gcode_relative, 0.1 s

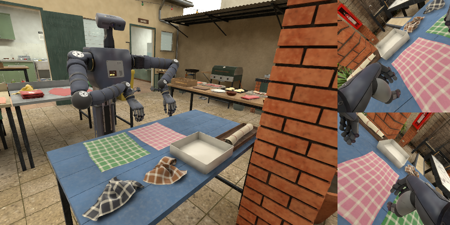R 363 9 123, 1 0 -100, 99 12 1, 26, tips 15 26 124, 21 67 125, 4 68 125, -12 68 122, -28 70 109. L 396 249 123, 0 0 -100, -98 18 0, 26, tips 15 -26 124, 21 -67 125, 4 -67 125, -13 -68 121, -27 -70 109. Base. Camera 1220 -620 529, -65 69 -32, 72 69 4

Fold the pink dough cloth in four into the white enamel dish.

T1 G91 G1 X-5.2 Y-0.5 Z-10.6 A0.0 B0.0 C0.0 S25.7
T2 G91 G1 X-5.3 Y-1.6 Z-11.6 A0.0 B0.0 C0.0 S25.5
